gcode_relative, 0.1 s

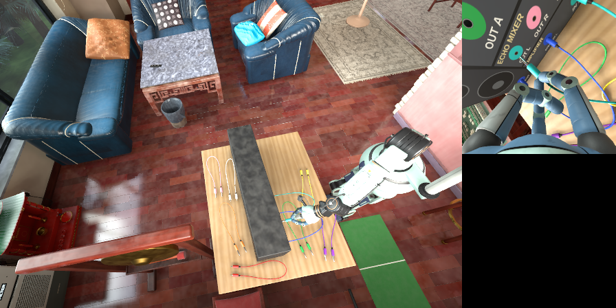R 654 197 142, 61 -11 -79, -79 -7 -61, 13, tips 0 28 100, 7 4 146, -7 4 146. Base. Camera 918 402 1254, -2 -51 -86, -98 20 -9

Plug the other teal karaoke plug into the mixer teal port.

G91 G1 X0.0 Y0.0 Z0.0 A0.0 B0.0 C0.0 S17.6
